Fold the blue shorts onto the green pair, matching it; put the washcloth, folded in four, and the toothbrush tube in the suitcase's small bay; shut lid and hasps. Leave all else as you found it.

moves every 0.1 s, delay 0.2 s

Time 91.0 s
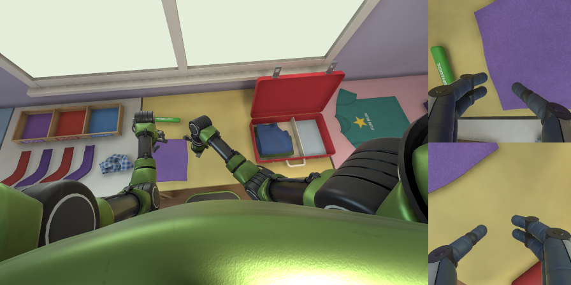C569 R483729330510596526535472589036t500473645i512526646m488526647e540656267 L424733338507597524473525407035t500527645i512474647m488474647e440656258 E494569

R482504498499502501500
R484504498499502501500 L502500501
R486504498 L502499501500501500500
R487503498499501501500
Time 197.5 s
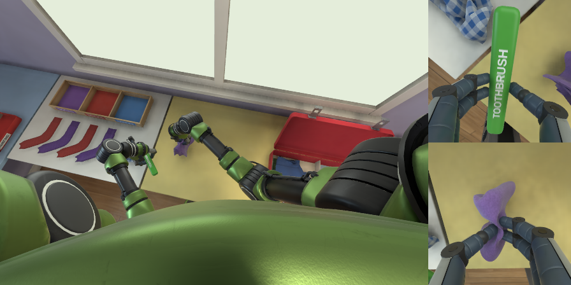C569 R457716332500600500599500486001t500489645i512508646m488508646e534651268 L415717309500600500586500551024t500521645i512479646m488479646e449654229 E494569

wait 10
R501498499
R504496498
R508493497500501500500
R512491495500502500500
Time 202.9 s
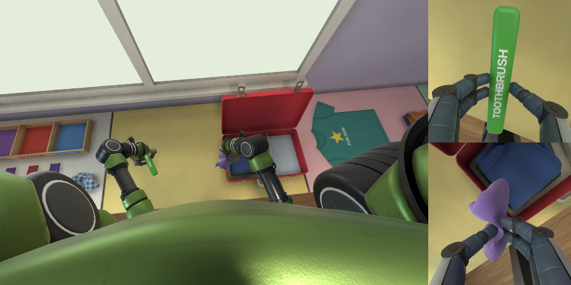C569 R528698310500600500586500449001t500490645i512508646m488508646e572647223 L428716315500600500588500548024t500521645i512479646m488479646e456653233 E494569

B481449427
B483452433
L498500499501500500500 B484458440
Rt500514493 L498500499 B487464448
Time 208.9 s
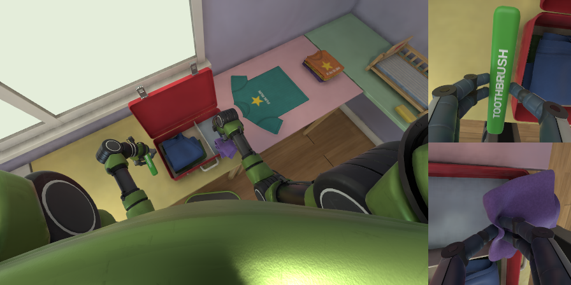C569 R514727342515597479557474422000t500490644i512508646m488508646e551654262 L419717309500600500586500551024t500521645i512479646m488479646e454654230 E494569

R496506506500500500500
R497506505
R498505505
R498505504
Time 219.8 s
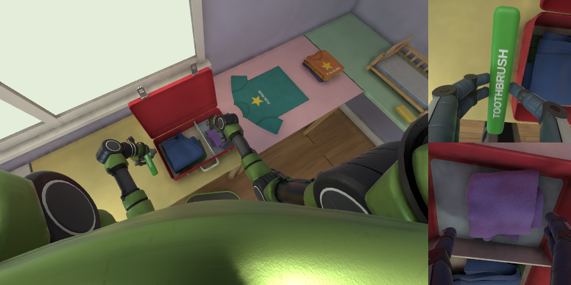C569 R505734353500600500570500428126t500425646i512574647m488574647e550654264 L419717309500600500586500551024t500521645i512479646m488479646e454654230 E494569

hold
R500501499
R500503499
R500505499
R500507498
R500510498
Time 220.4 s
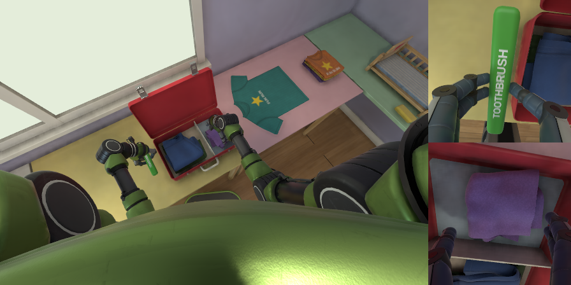C569 R505735353500600500570500428126t500425646i512574647m488574647e550654265 L419717309500600500586500551024t500521645i512479646m488479646e454654230 E494569

R500512498
R500513498
R500513498
R500511499
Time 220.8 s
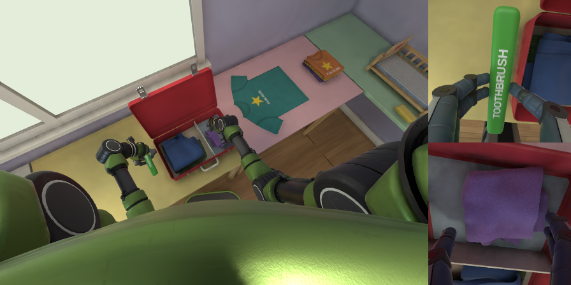C569 R505738353500600500570500428126t500425646i512574647m488574647e550653266 L419717309500600500586500551024t500521645i512479646m488479646e454654230 E494569

R500510499
R500507499
R500505499
hold
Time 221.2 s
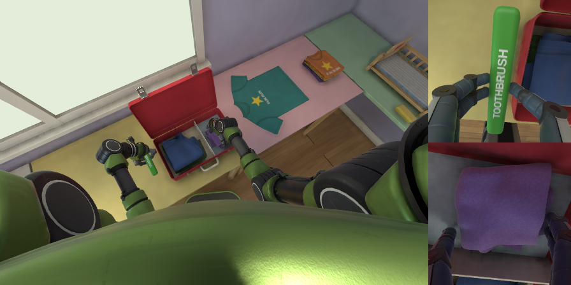C569 R505742352500600500570500428126t500425646i512574647m488574647e549653267 L419717309500600500586500551024t500521645i512479646m488479646e454654230 E494569

hold
hold
R499501500
R498502501
R498502501
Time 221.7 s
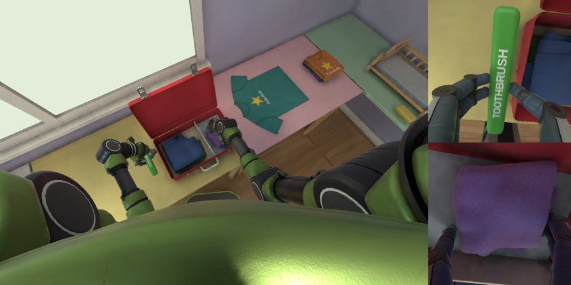C569 R505744352500600500570500428126t500425646i512574647m488574647e549653268 L419717309500600500586500551024t500521645i512479646m488479646e454654230 E494569

R499502500i500499500
R499501500i500499500m500499500
R499501500501501500500
R498500500501502501500i500499500m500498500
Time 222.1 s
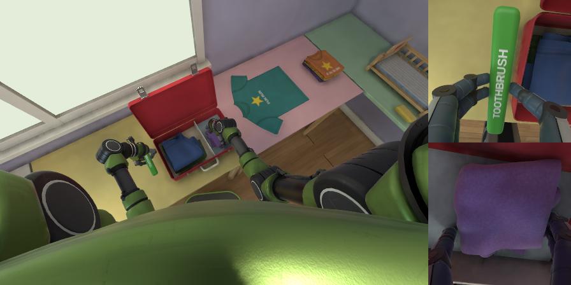C569 R504745353500600500570500428126t500425646i512575647m488575647e548653269 L419717309500600500586500551024t500521645i512479646m488479646e454654230 E494569

R497500500500503501500i500498500
R496500500500504501500
R495500501501504500500m500498501
R495500501501505500500m500498501
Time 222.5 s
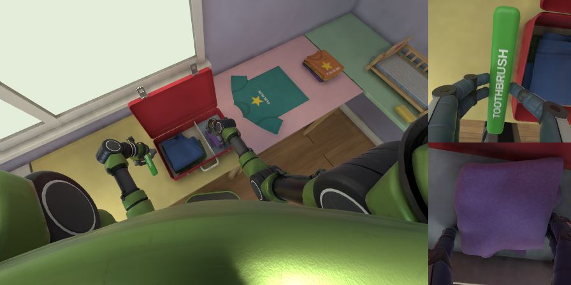C569 R503745353500600500569500427126t500425646i512575646m488575646e548653269 L419717309500600500586500551024t500521645i512479646m488479646e454654230 E494569

R495500501501505500500
R495500501500505501500i500498501m500497501
R496500501500505501500
R496500501500504500500
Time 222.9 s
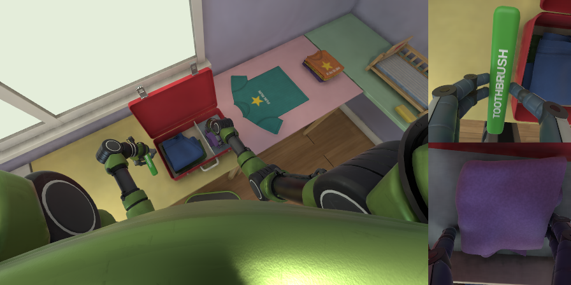C569 R501745354500600500564500423126t500425646i512574646m488575646e547652270 L419717309500600500586500551024t500521645i512479646m488479646e454654230 E494569

R496500501501504500500
R496500501501503500500m500498501
R497499501501503501500
hold
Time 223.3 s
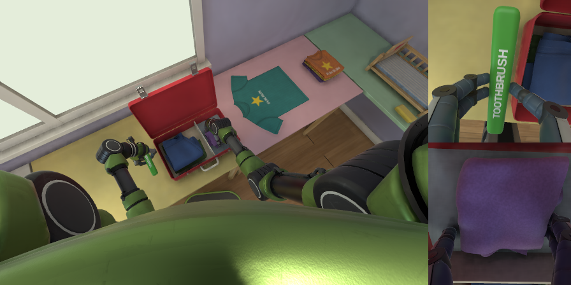C569 R500745354500600499560499420126t500425646i512574646m488574646e546652271 L419717309500600500586500551024t500521645i512479646m488479646e454654230 E494569

R499500500i500499501
R500500499500501500500
hold
hold
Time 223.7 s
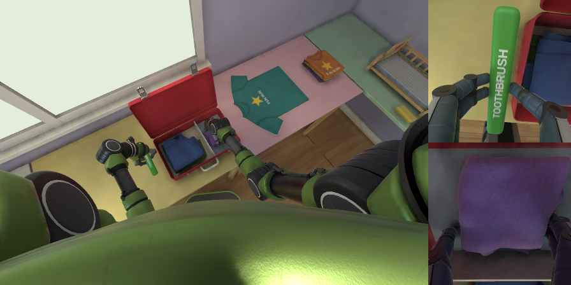C569 R499745355500600500558500419126t500425646i512574646m488574646e545652271 L419717309500600500586500551024t500521645i512479646m488479646e454654230 E494569

Rm500498501
Ri500499501
hold
R501498498
R502496497
R503493496i500499500
R503490495
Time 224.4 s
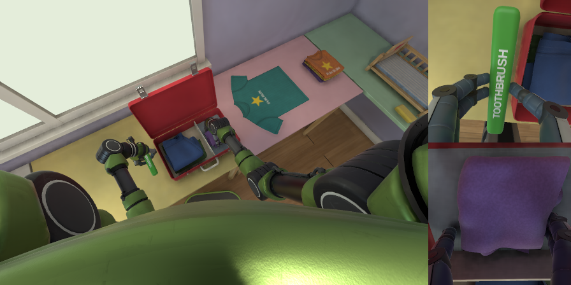C569 R499745355500600499558499418126t500425646i512574647m488573647e545652271 L419717309500600500586500551024t500521645i512479646m488479646e454654230 E494569

R504487495i500501499m500501500
R504484495
R505481497501498500500m500502499
R506480497500495500500
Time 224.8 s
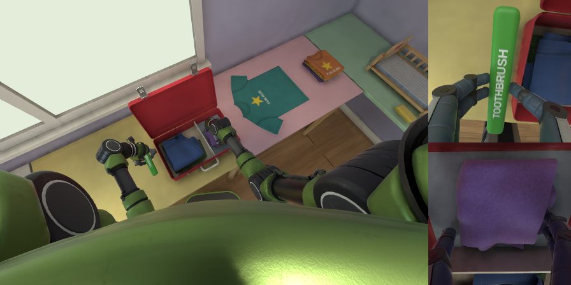C569 R500742353500600500558500418126t500425646i512573647m488572647e547653268 L419717309500600500586500551024t500521645i512479646m488479646e454654230 E494569

R507479498500492500500
R507479498500491500500
R508480498500490500500
R508480499500490500500
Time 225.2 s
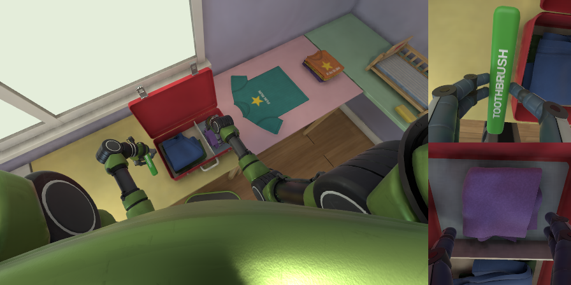C569 R502736352500600500560500420126t500425646i512574647m488574647e549654264 L419717309500600500586500551024t500521645i512479646m488479646e454654230 E494569

R507482500500491500500
R507485500500492500500
R506488500500493500500
R505490500500494500500
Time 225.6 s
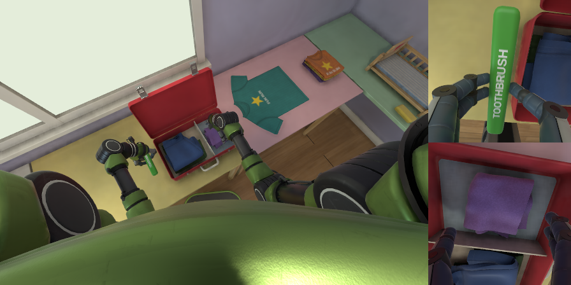C569 R504729352500600500570500428126t500425646i512574647m488574646e551654262 L419717309500600500586500551024t500521645i512479646m488479646e454654230 E494569

R504492500500496500500
R503494501500497500500
hold
R501498500
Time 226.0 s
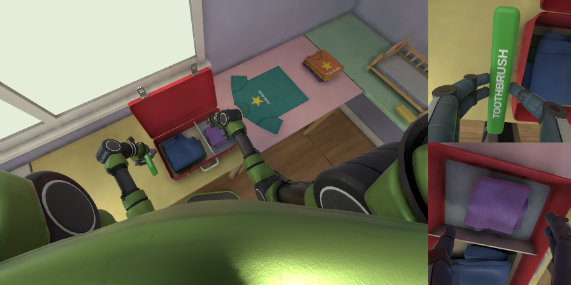C569 R506724352500600500576500435126t500425646i512574647m488574646e552654262 L419717309500600500586500551024t500521645i512479646m488479646e454654230 E494569

hold
hold
R502498499500498500500t500505500i500495500m500495500
R503497498500496500500
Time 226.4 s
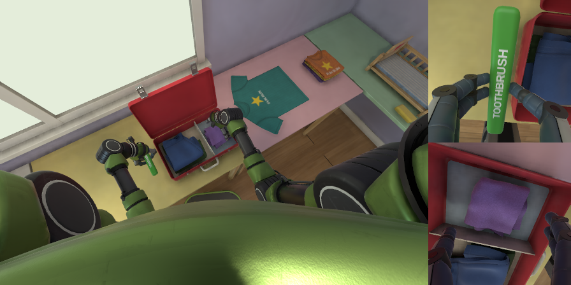C569 R507724353500600500577500436126t500425646i512574647m488574646e552654262 L419717309500600500586500551024t500521645i512479646m488479646e454654230 E494569

R504496498500495500500i500496500m500495500
R505495498500494500500t500504500i500496500m500495500
R505495499500494499500t500504500i500496500m500495500
R506495499499493499500t500504500i500496500m500495500
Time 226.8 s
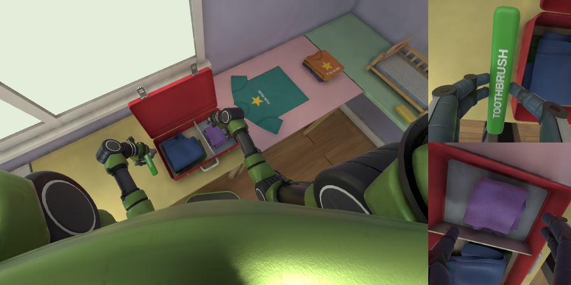C569 R507723352500600500579500439122t500430646i512569647m488569647e552654262 L419717309500600500586500551024t500521645i512479646m488479646e454654230 E494569

R505495499499493499500t500503500i500496500m500496500
R506494498500493499500t500503500i500496500m500496500
R506494498500492499500t500503500i500496500m500496500
R507494498500491500500t500503500i500496500m500496500
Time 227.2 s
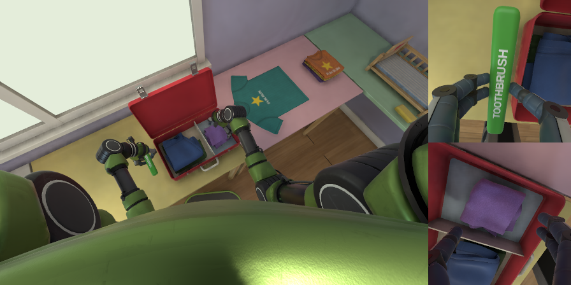C569 R509721352501600500585499447110t500435646i512563647m488562647e552654262 L419717309500600500586500551024t500521645i512479646m488479646e454654230 E494569

R507493498500491500500t500503500i500496500m500495500
R508493498499490499500t500503500i500496500m500495500
R508493498499490498500t500503500i500496500m500495500
R509493498499489499500t500503500i500496500m500495500
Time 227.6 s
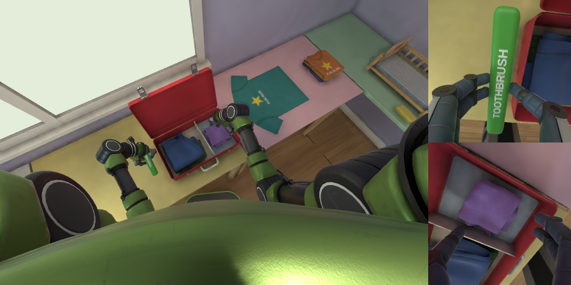C569 R512719352502600500590498456102t500439646i512558647m488557647e552654262 L419717309500600500586500551024t500521645i512479646m488479646e454654230 E494569

R509493497500488499500t500503500i500496500m500495500
R510493497500487499500t500503500i500496500m500495500
R510493497500486499500t500503500i500496500m500495500
R511493497499485498500t500503500i500496500m500495500
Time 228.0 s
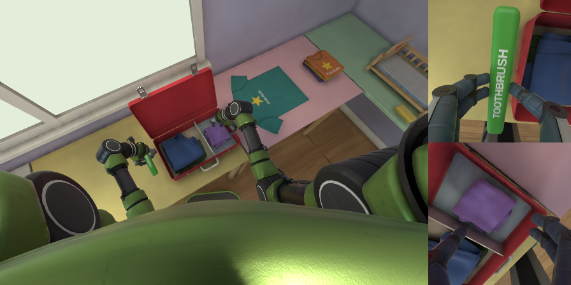C569 R515717351504600500595497469093t500442646i512554647m488551647e553654263 L419717309500600500586500551024t500521645i512479646m488479646e454654230 E494569

R512494496499484498500t500503500i500496500m500495500
R512495496499484498500t500503500i500496500m500495500
R512496496500483498500t500503500i500496500m500495500
R513496496500483497500t500503500i500496500m500495500
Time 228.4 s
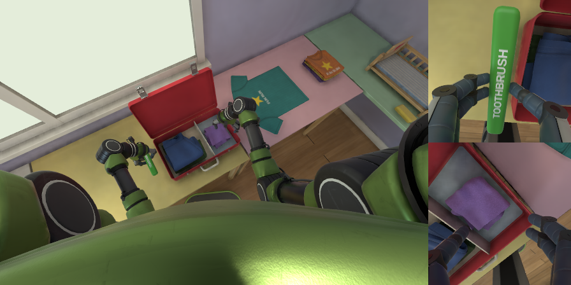C569 R519714350506600500599494488085t500446646i512549647m488546647e553654264 L419717309500600500586500551024t500521645i512479646m488479646e454654230 E494569

R514497496501482496500t500503500i500496500m500495500
R515498496502482496500t500503500i500495500m500495500
R515498496503481495500t500503500i500495500m500495500
R516498495503480495500t500503500i500495500m500495500
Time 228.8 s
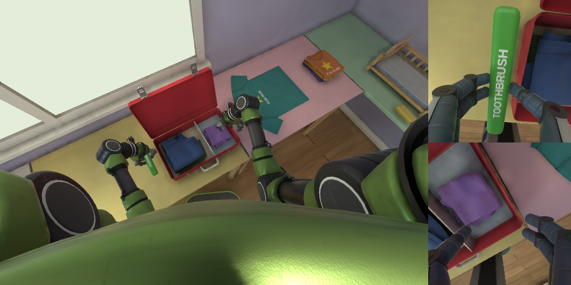C569 R523714349508600502599491507077t500449646i512545647m488541647e553654265 L419717309500600500586500551024t500521645i512479646m488479646e454654230 E494569

R517498495502480495500t500504500i500495500m500495500 L504499501
R517499495502480495500i500495500m500495500 L508499503
R517499495503479494500t500504500i500495500m500495500 L512499505
R517499494503479494500t500504500i500495500m500495500 L514500506
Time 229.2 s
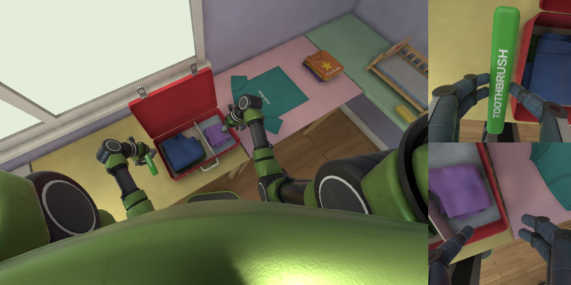C569 R529713348513599509593484533067t500453646i512539647m488535647e554654264 L420717310500600500586500551024t500521645i512479646m488479646e453654230 E494569

R517499493503479494500t500504500i500495500m500495500 L516500507
R516499493503479494500t500504500i500495500m500495500 L517500507
R515498493503479494500t500504500i500495500m500495500 L519499508
R513499492503479494500t500505500i500495500m500495500 L521499510
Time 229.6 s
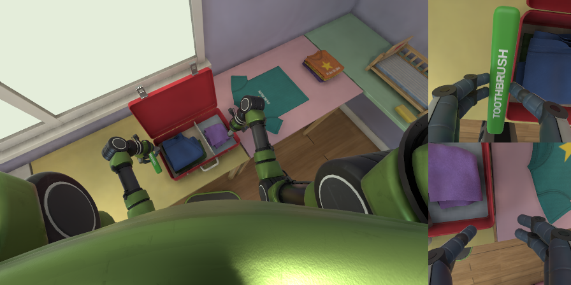C569 R535713347517597516582478553058t500457646i512534647m488530647e554654262 L424717312500600500586500551024t500521645i512479646m488479646e453654229 E494569

R511499491502479494500t500505500i500494500m500495500 L524499511
R509499491503479495500t500505500i500494500m500495500 L526500513
R507500490503479496500t500505500i500494500m500495500 L530500514
R506501489504480497500t500506500i500494500m500495500 L532500516
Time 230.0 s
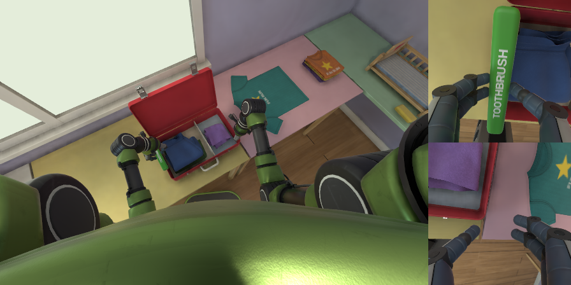C569 R540712344518595525561469573046t500463646i512528647m488523647e555654258 L433717316500600500586500551024t500521645i512479646m488479646e451654228 E494569

R505500489504480498500t500506500i500494500m500495500 L535500517500501500500
R505501488504481499500t500506500i500494500m500495500 L537500519
R505501489504482499500t500506500i500494500m500495500 L540500520
R505503489504482499500t500507500i500494500m500495500 L542500520
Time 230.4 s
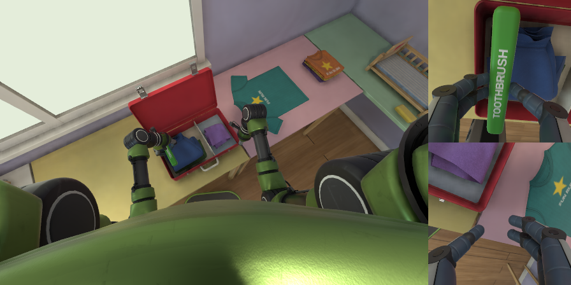C569 R542713341514593534539464584033t500469646i512521647m488518647e556655253 L444717322499600500586501551024t500521645i512479646m488479646e449654229 E494569

R504503490504483499500t500507500i500494500m500495500 L543500522
R504503490504483500500t500507500i500494500m500495500 L544501522
R504503490504484500500t500507500i500494500m500495500 L545501523
R504503490504485500500t500507500i500494500m500494500 L545502523
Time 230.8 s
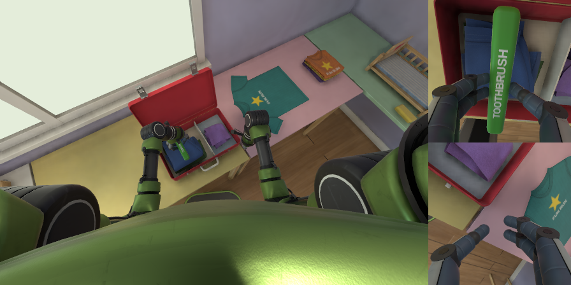C569 R543714338507592540522460589020t500476646i512515647m488513647e557655246 L457718329499600499586501550024t500521645i512479646m488479646e446655234 E494569

R503503491504486499500t500507500i500494500m500494500 L545502523
R503503492504487499500t500507499i500494499 L544503522
R502504491503487499500t500507499 L542503521
R502504492503488500500t500506500 L539504520
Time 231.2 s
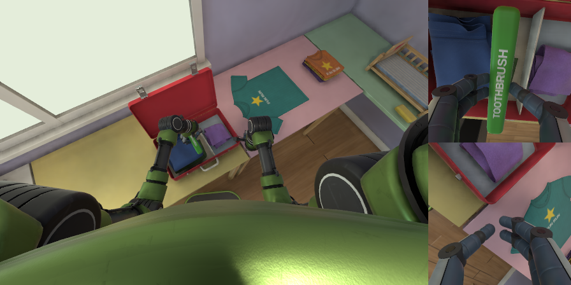C569 R544715335499589545505455589006t500485646i512508647m488507647e557654240 L473719338499600499586501550024t500521645i512479646m488479646e446655244 E494569

R502503492503489500500t500505500i500499500 L536504519
R502503493502490500500t500501500 L533504517
R502502493502490500500t500506497i500495498m500495498 L530504515
R502502494502491499500t500513493i500489495m500490495 L526505513
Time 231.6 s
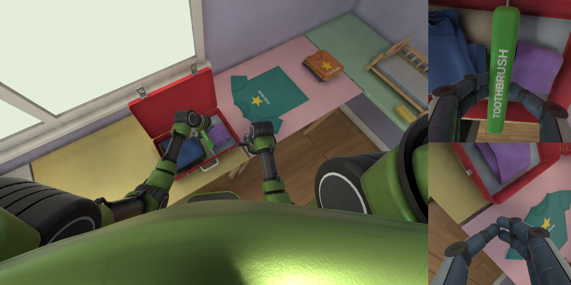C569 R545716332492588547491452587000t500492646i512504646m488504647e557653235 L488720345499600499586501550024t500521645i512479646m488479646e450654254 E494569

R501502494502492499500t500520488i500484491m500484491 L523506511
R500502494502493500500t500514492i500489494m500489494 L520508510
R500502494502493500500t500506498i500495498m500495498 L516510508
R501502495502493500500t500498501i500501500m500501500 L514511507
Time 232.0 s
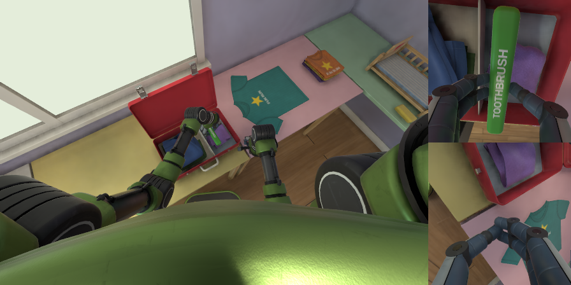C569 R545717330487587548480450584000t500497643i512501645m488501645e557653232 L499723351499600500586501550024t500521645i512479646m488479646e454652262 E494569

R501502495502494500500t500498501i500501501 L512511506
R501502495502494500500 L511510505
R500502496502494500500 L509509504
R500501496501495500500 L508509503
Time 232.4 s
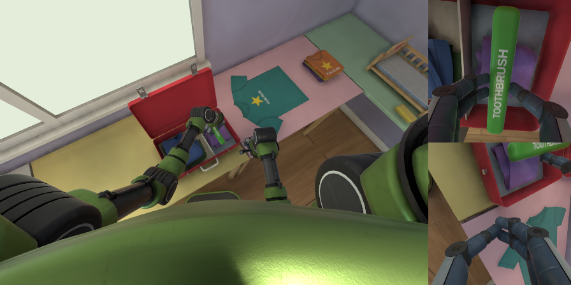C569 R546718328482585549473448581000t500494644i512503646m488503646e557652230 L504727354499600500586501550024t500521645i512479646m488479646e457650267 E494569

L505506502
Rm500499500
R500500499500499499500
hold
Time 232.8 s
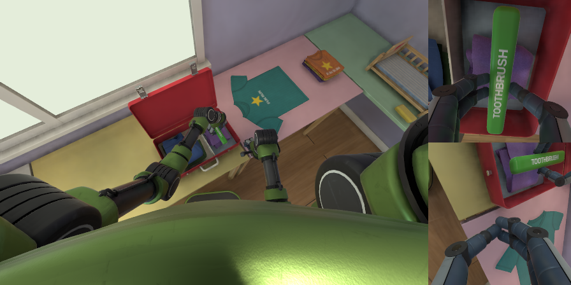C569 R546719328480585549469447579000t500494644i512503646m488503646e557652228 L506730356500600500586500550024t500521645i512479646m488479646e459649271 E494569

hold
hold
R499499499
hold
L499499499
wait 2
